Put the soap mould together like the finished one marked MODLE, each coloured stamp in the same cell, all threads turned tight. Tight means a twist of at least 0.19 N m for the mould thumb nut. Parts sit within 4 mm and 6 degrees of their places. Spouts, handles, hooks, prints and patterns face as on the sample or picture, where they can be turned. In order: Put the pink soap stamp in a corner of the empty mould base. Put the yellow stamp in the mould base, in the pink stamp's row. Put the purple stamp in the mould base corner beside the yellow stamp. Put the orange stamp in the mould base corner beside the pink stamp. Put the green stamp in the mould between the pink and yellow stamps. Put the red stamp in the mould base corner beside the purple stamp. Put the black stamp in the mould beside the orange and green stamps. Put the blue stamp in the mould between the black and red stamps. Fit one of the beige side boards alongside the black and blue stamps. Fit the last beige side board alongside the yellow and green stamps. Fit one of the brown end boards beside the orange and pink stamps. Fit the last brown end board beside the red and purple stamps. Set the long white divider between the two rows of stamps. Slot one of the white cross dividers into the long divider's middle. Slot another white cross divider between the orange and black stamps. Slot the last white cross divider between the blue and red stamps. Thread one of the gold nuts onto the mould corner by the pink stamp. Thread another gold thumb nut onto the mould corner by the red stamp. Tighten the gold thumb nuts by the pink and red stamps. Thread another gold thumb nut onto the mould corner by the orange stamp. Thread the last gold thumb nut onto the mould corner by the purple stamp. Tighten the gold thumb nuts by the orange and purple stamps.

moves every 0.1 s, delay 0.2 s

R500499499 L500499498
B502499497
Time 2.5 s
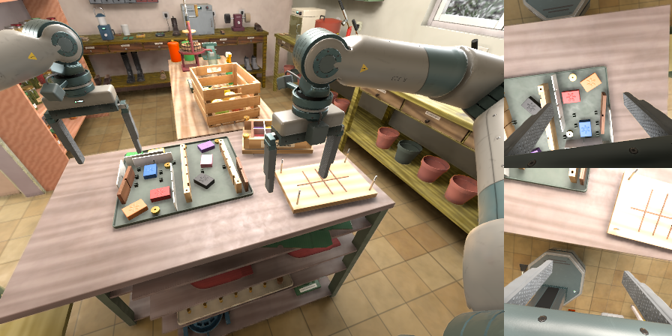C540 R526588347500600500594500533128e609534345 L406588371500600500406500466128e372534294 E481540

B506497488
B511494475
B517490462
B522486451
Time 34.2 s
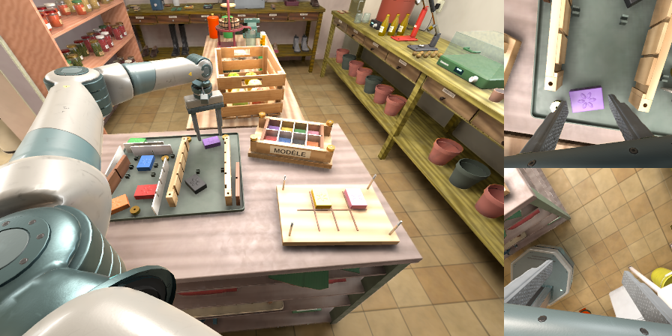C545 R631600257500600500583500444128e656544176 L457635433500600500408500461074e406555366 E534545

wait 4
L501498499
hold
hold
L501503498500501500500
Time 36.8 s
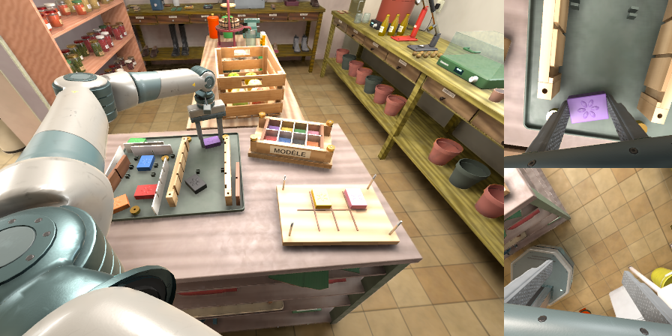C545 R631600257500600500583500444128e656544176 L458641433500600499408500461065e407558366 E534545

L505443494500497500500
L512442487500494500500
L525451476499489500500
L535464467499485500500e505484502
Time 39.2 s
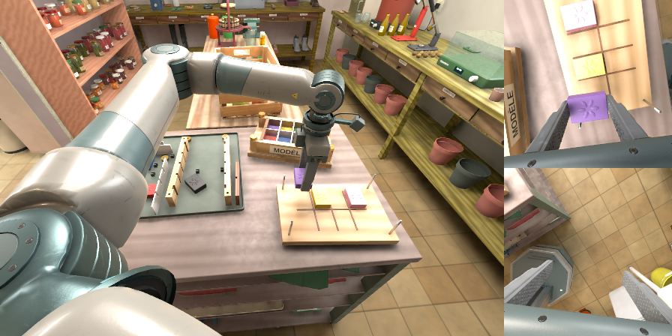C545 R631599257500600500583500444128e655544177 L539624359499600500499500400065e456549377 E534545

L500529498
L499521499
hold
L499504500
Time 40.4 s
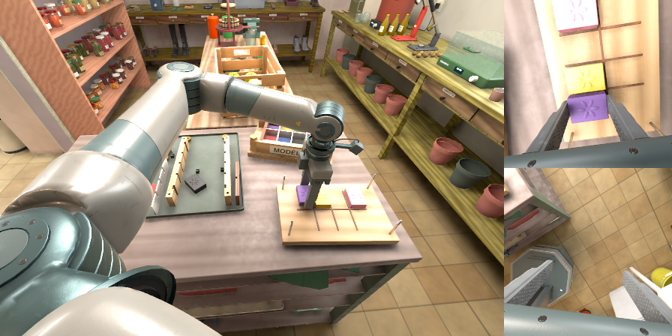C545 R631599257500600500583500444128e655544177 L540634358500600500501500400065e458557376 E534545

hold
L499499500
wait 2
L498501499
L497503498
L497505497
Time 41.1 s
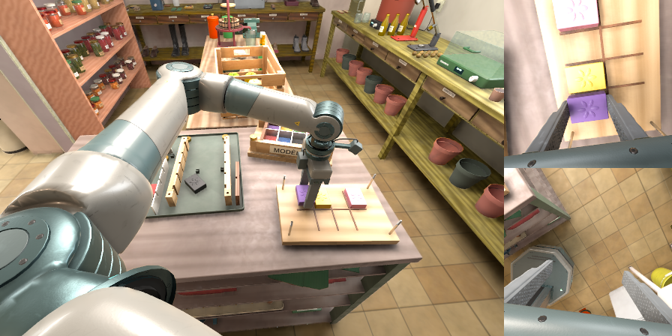C545 R631599257500600500583500444128e655544177 L540634358500600500501500400065e458557376 E534545

L497505498499500500500
L498505498
L499504499500501500510
L499502499500501500509
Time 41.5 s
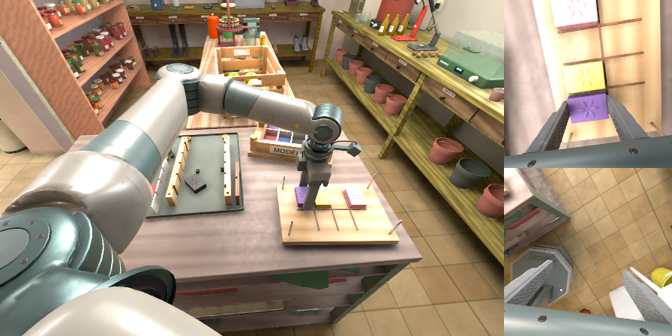C545 R631599257500600500583500444128e655544177 L539636358500600500501500400065e457558376 E534545

hold
hold
hold
hold
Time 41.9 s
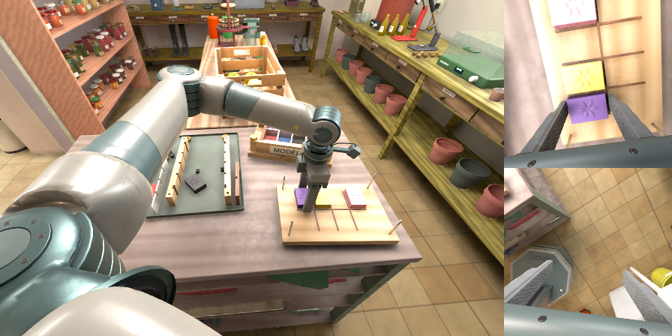C545 R631599257500600500583500444128e655544177 L539637358499600500501500400074e457558376 E534545

hold
L499494500
L498485500
L497469500500499500500
L492457499500498500500e493473502
L477452499500497500500e478472501
L460456499500496500500e461475500
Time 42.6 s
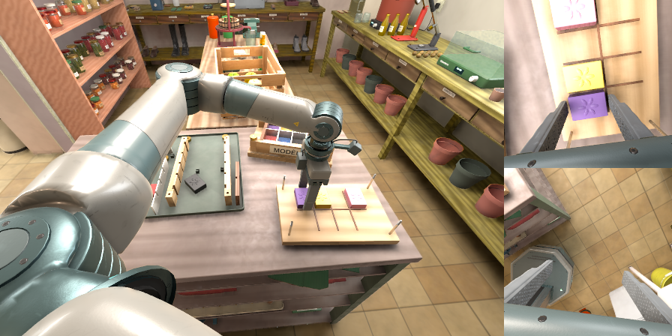C545 R631599257500600500583500444128e655544177 L539630358499600500501500400074e456554376 E534545

L443468499500494500500e444484498
L434480499500493500500e436490494
L429489499500493500500
L428495499500493501484
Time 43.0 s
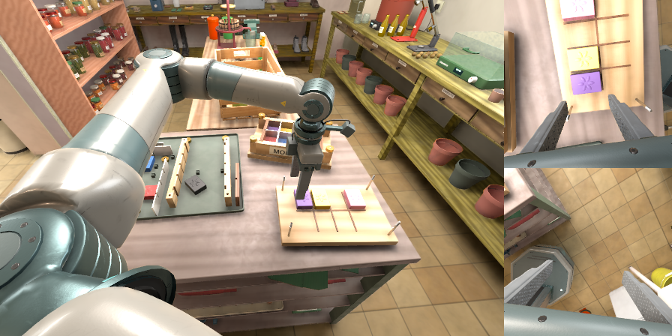C545 R631601257500600500583500444128e655545177 L526620358500600500506500400074e440548376 E534545

L428497499499493501500
L428499498499493501500
L427500498499492501500e427502473
L427500498500492501500
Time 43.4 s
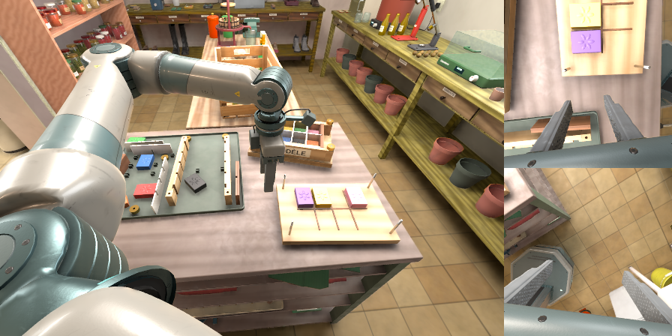C545 R631598257500600500583500444128e656544177 L503616357500600500514500401058e416547370 E534545

L428500498500492501500
L428501498500493500500
L428500498500493500500
L428499498500492500500
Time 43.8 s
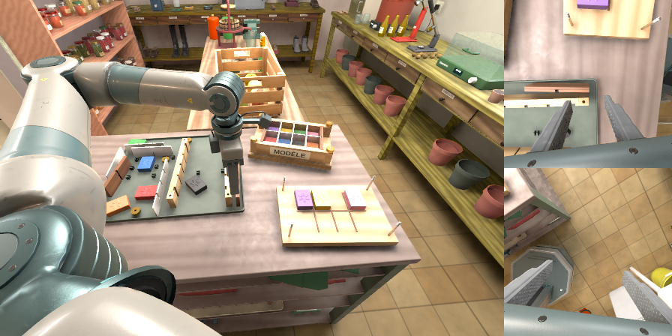C545 R631601257500600500583500444128e656545177 L480619357500600500523500403058e392550358 E534545

L428499498500492501500
L428499498500492501500e444507438
L428499498500493501500e449508436
L429499498500493501500e454509433
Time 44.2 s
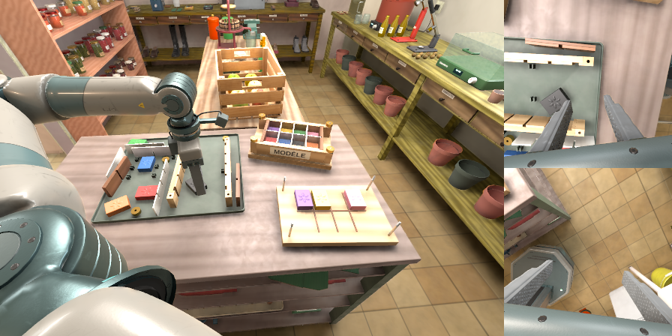C545 R632601257500600500583500444128e656545177 L454618357500600500532500405058e371551338 E534545

L429499499500493501500e460508432
L429499498500492501500e465509433
L428500498500492501500
L429501498500492500500
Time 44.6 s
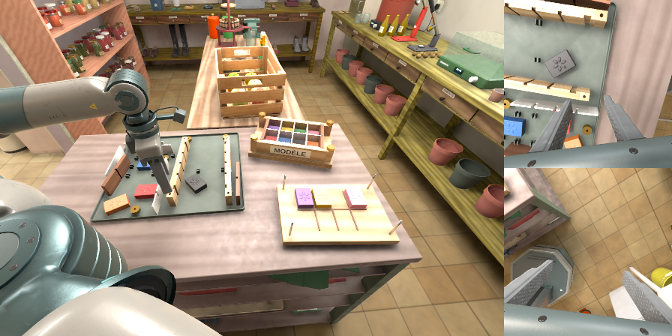C545 R632599258500600500583500444128e656544177 L433617356500600500539500408058e356553315 E534545

L429503498500493501500
L430507498500493501500
L438519498500494501500e489504454
L448531498500495501500e492506463
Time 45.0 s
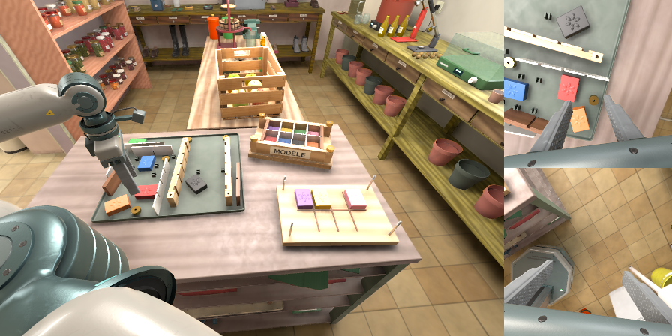C545 R632600258500600500583500444128e656545177 L410618356500600499547499412058e349555295 E534545

L467539499501496501500e496506478
L482539499e499504491
L494532499e500503498
L498522499
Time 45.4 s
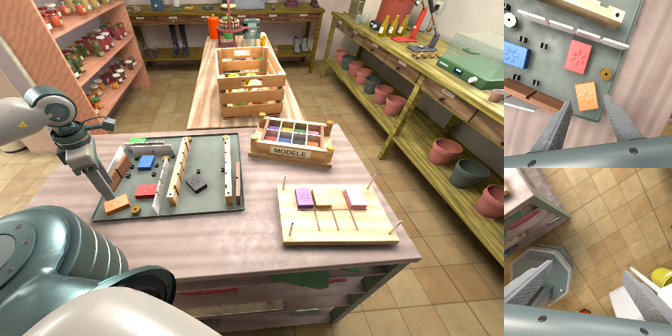C545 R632600258500600500583500444128e656544177 L394628356500600499552499415058e347557286 E534545

L500512499
hold
hold
hold
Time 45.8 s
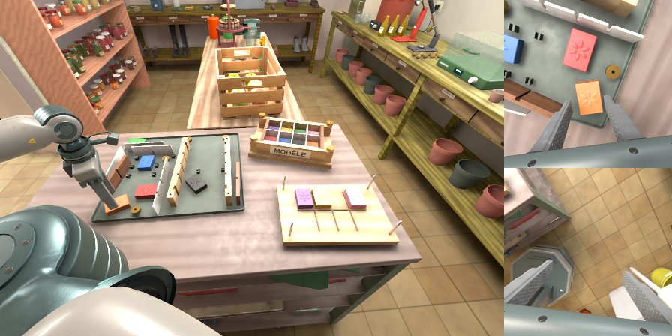C545 R632600258500600500583500444128e656544177 L393636356499600500553500415058e347557286 E534545

hold
hold
hold
L501499499
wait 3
L501503499
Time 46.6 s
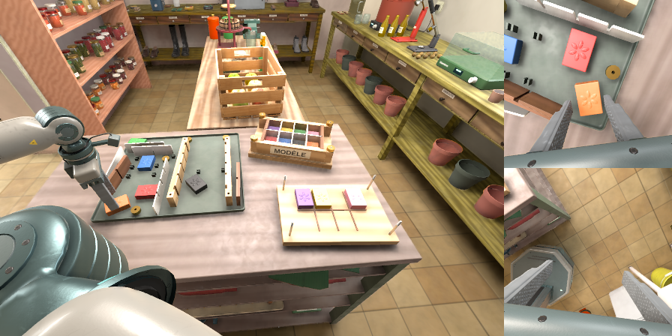C545 R632600258500600500583500444128e656544177 L393636356499600500553500415058e347557286 E534545

L502507498
L502514498
L501517498
L500516499
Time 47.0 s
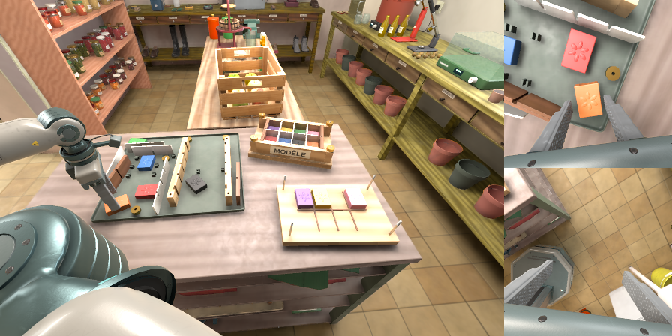C545 R632600258500600500583500444128e656544177 L394639356499600500552500415058e347557286 E534545

L500512499
L500507499500500499500
L500503499
hold
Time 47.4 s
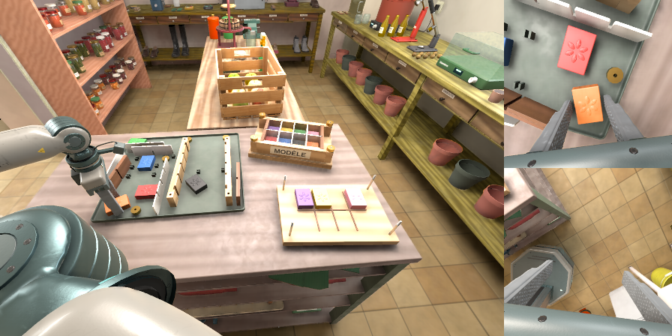C545 R632600258500600500583500444128e656544177 L394643356500600500553500415058e347557287 E534545

L500499499500500500483
hold
hold
hold
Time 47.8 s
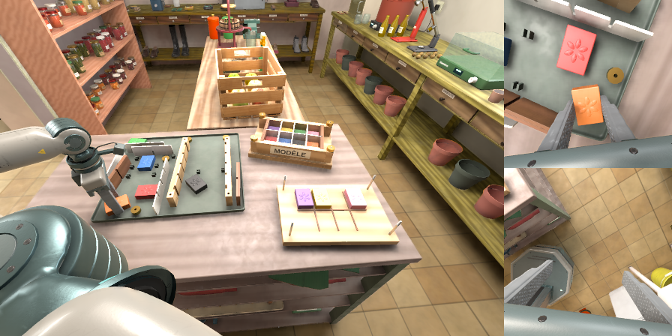C545 R632600258500600500583500444128e656544177 L394643356500600500553500415046e347557287 E534545

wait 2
L500493499
L500484499e500502498
L500468499e499500495
L501454499500499500500e499499495
L509444498500497500500e501496503
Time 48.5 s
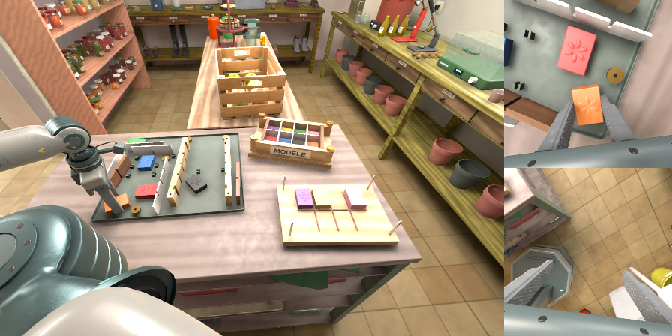C545 R632600258500600500583500444128e656544177 L394639356500600500553500415046e347557286 E534545

L521442497500496500500e502497511
L539452496500494500500
L554465495500492500500
L564480494499490500500
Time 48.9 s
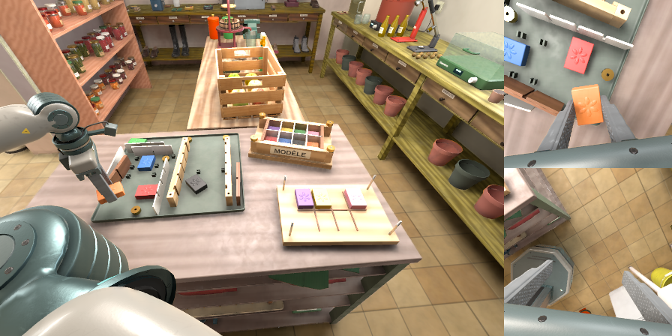C545 R632600258500600500583500444128e656544177 L398623355500600500555500417046e347557289 E534545

L569489493499489500500e516496557
L571495493499489499500e520495562
L572498493500489499500e526495565
L572499492500489499500e532494568
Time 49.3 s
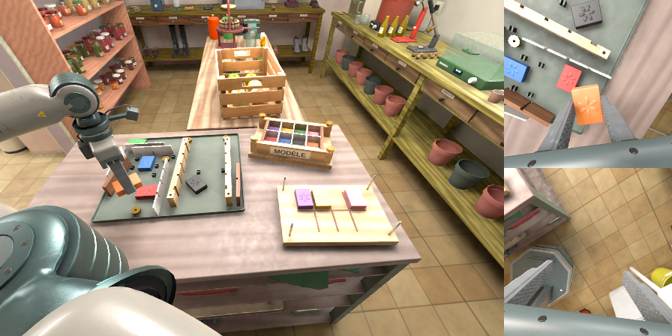C545 R632601258500600500583500444128e656545177 L418617354499600499564500423046e352555306 E534545

L572499492500489499500
L572499492500489499500
L571499493500489499500
L572499493500488499500
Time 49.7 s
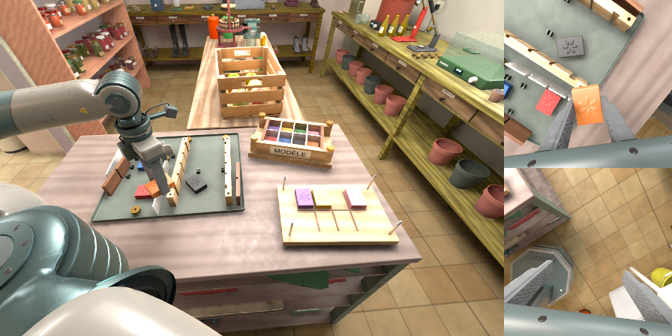C545 R632600258500600500583500444128e656544177 L442616352500600500573500432046e364552329 E534545

L571499493500488500500
L572499492500488500500e572492564
L572499493500489499500e576493557
L572498493501489499500e577493551
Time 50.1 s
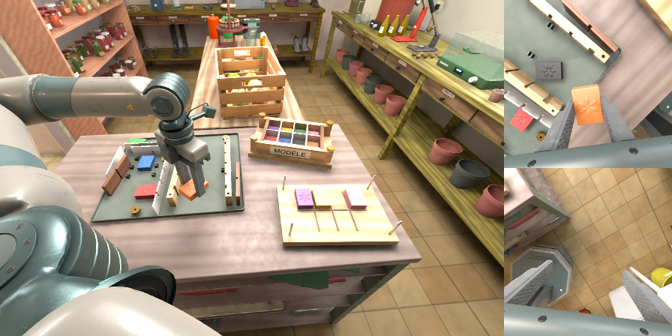C545 R632600257500600500583500444128e656544177 L466616350499600499582500442046e384550352 E534545

Re500502501 L571499493500489499500e579494544
L571499493500488499500
L571499493500488499500
L571498493501488499500
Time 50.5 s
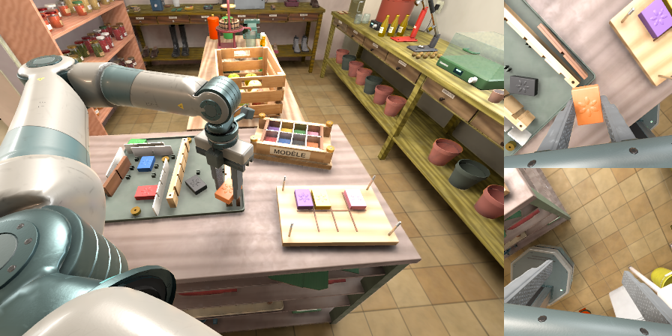C545 R631600257500600500583500444128e656545177 L492617348499600499589500455046e410548368 E534545

L571498493501489499500
L571499493500489499500e578497514
L571499493500489499500e576497509
L571499493500489499500e575496504
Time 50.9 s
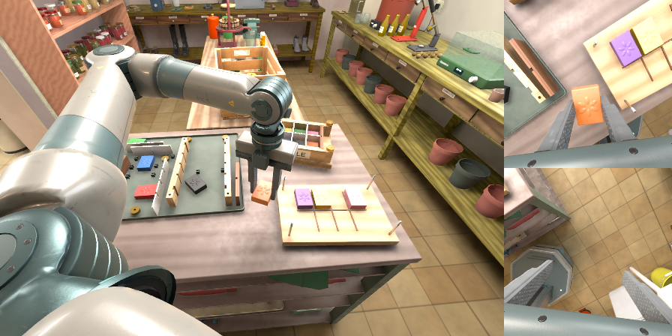C545 R631600257500600500583500444128e656545177 L516616346500600500594500467046e437547375 E534545

L570499493501489499500
L570498493501489499500
L570498493501489499500
L570499494500489499500
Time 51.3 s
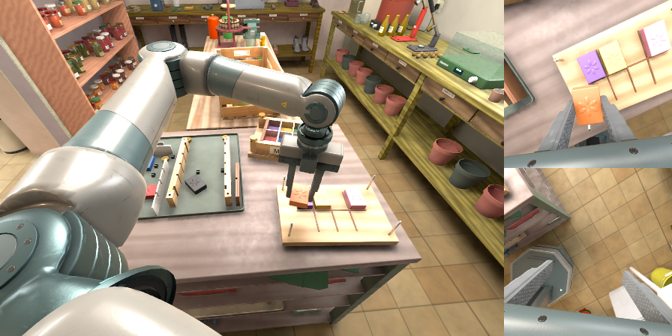C545 R631600257500600500583500444128e655544177 L539616344500600500598500479046e461546376 E534545

L570500494500489499500
L569505494500489499500
L566512494501490499500
L554524496501491499500
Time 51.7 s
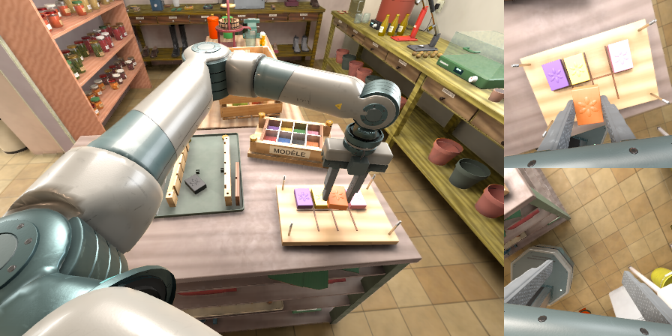C545 R631600257500600500583500444128e655544177 L563616342499600499600501492046e484546372 E534545

L539535497501493499500
L521540499
L508538500e510521495
L500530501
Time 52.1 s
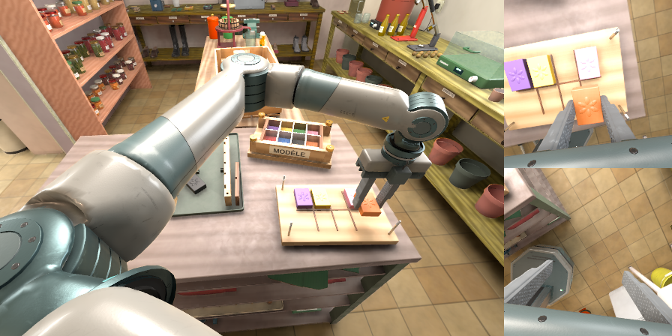C545 R631600257500600500583500444128e655544177 L578624340499600500600501500046e498552366 E534545

L498520500
L498511500
hold
hold
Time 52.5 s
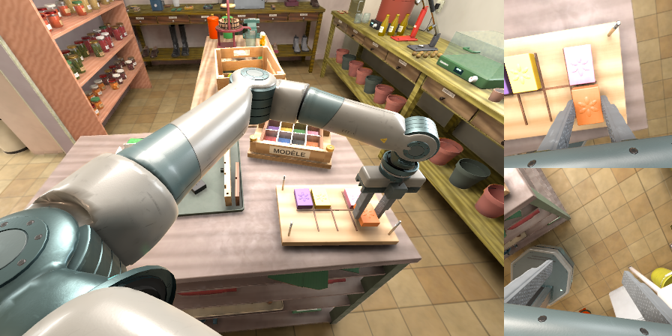C545 R631600257500600500583500444128e655544177 L579635340500600500600500501046e498557366 E534545

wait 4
L498498500
hold
hold
L497501498
L497502497
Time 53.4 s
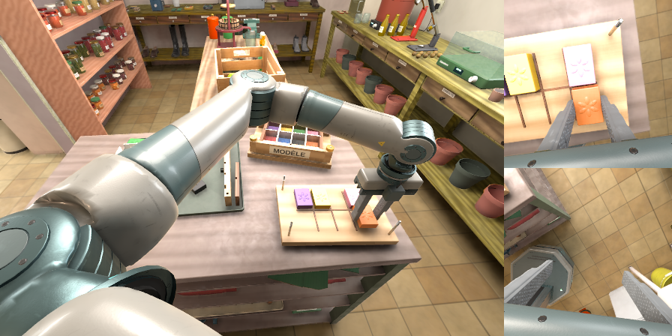C545 R631600257500600500583500444128e655544177 L579635341500600500600500501046e498557366 E534545

L497504497
L497504498
L498504499
L498504500500500500510
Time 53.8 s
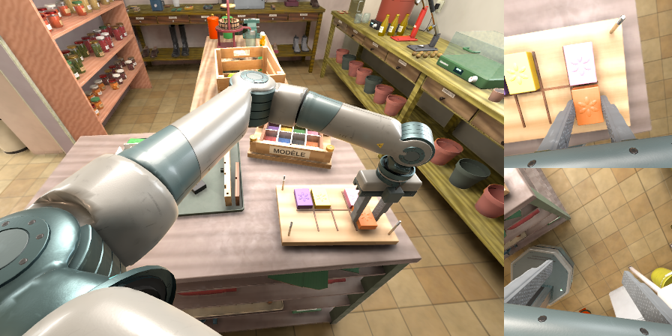C545 R631600257500600500583500444128e655544177 L578637340500600500600500501046e498558366 E534545

L499502500500500500509
hold
hold
hold
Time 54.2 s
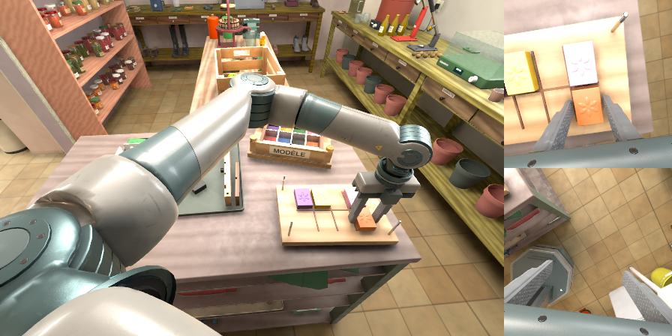C545 R631600257500600500583500444128e655544177 L578638340500600500600500501055e498559366 E534545

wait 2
L498493500
L498484500
L496469501
L492457502
L478452510
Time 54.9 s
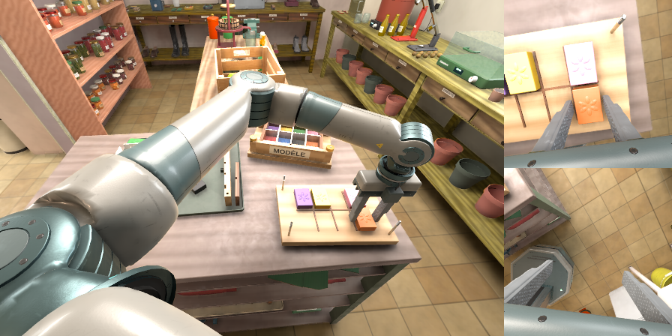C545 R631600257500600500583500444128e655544177 L578634340500600500600500501055e498556366 E534545

L462456517
L447468524
L439480528499501501500
L435490529
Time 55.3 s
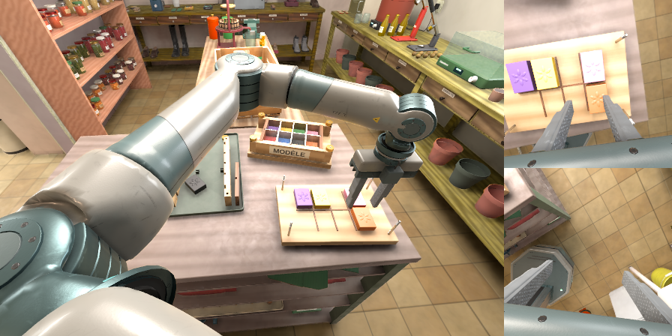C545 R631600257500600500583500444128e655544177 L568620345500600500600500501055e487548371 E534545

L434496530499501501527
L434498529500501501500e434497510
L434499530
L434499530
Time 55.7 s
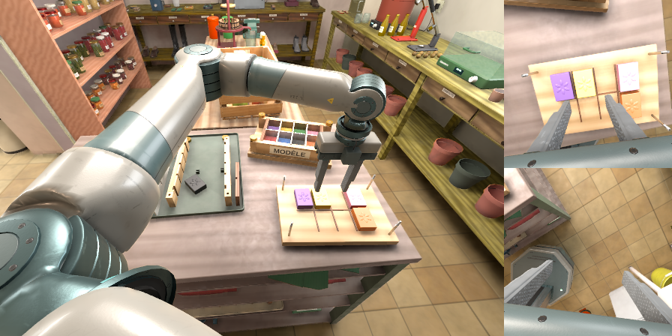C545 R631600257500600500583500444128e655544177 L548617354500600500600500500082e465547376 E534545

L433499530500501500500
L433500530
L433500530
L434500530e436502489
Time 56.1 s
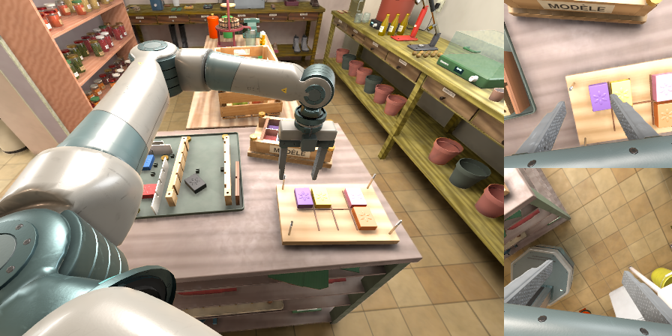C545 R631599257500600500583500444128e655544177 L526616364500600500600500499082e442546376 E534545

L434499530500501501500e438501486
L434499529e440500483
L434500529e441502480
L434500530e444503478
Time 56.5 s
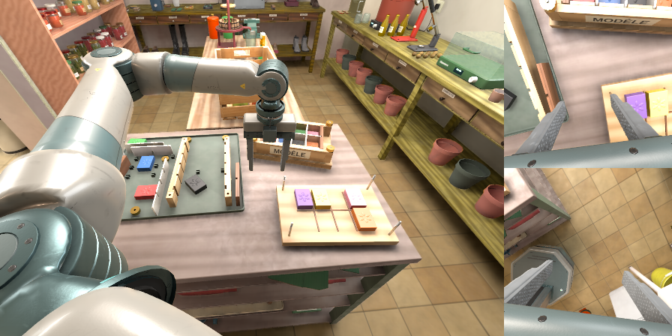C545 R631601257500600500583500444128e656545176 L505618374500600500600500498082e420548371 E534545

L435499530e447503476
L435499530500501500500e451503475
L435499530e454503474
L434499530e457501473
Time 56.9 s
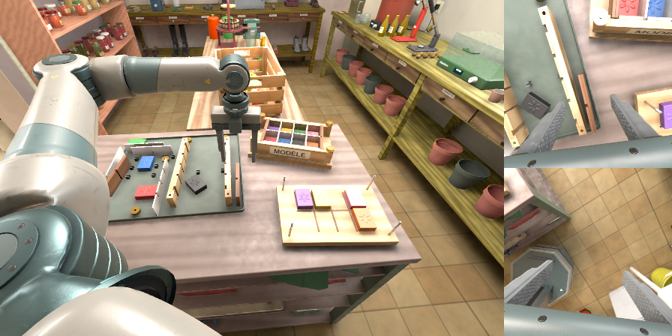C545 R631600257500600500583500444128e656545177 L484618384500600500600500497082e401549363 E534545

L434499529
L434499529
L435499529501501501500
L435499529
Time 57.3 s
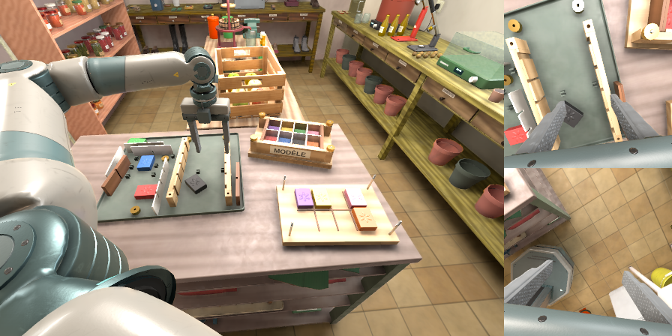C545 R631600257500600500583500444128e656544177 L459617396500600499600500496082e387549354 E534545

L435499530
L434499530500501500500
L434499530
L434499529
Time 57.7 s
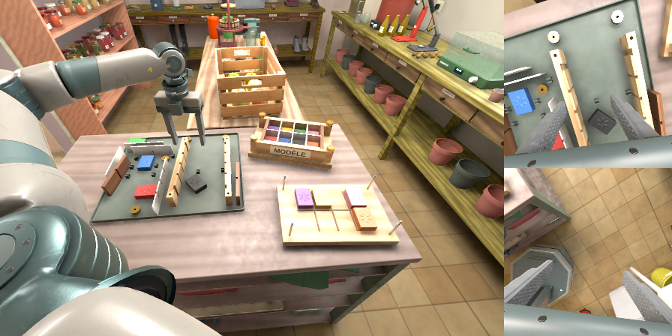C545 R631600257500600500583500444128e656544177 L441617404500600499600500495082e378550347 E534545

L435499529501501501500
L435499529
L435499529
L435499530
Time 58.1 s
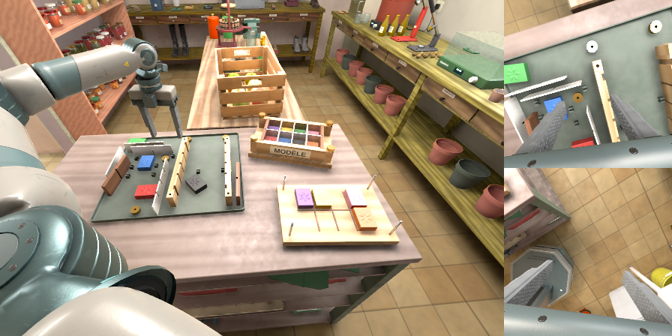C545 R632600257500600500583500444128e656544177 L419617414500600499600500494082e374551342 E534545

L435500529
L436502529501501501500
L437506528e512499512
L444518526e515500515
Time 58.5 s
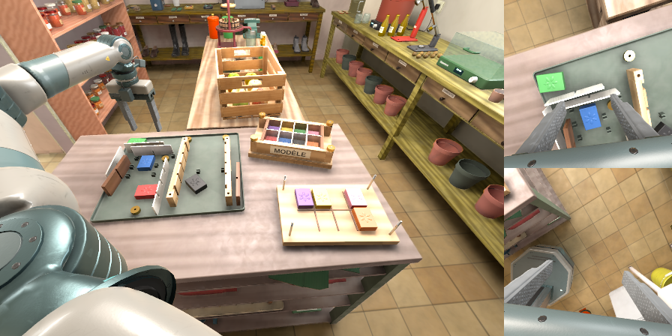C545 R632600257500600500583500444128e656544177 L395618425500600499600500493082e375551343 E534545

L454530522e517503517
L470539514
L485540507
L495532502
